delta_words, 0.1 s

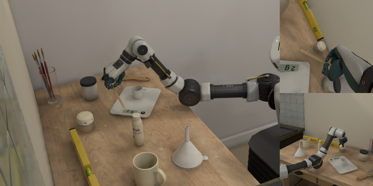R -190 779 1331, -33 93 16, -70 -13 -70, 0, tips 18 34 107, 19 55 109, 6 44 68, -10 42 60, -22 41 54. Camera 920, -4 52 85, 100 8 0

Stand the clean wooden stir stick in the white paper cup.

R right 16 up 17 away 46 tipaway 5 ccw 5 tipleft 4 close 1t500502499i500497498m500500500r500500500l500500500
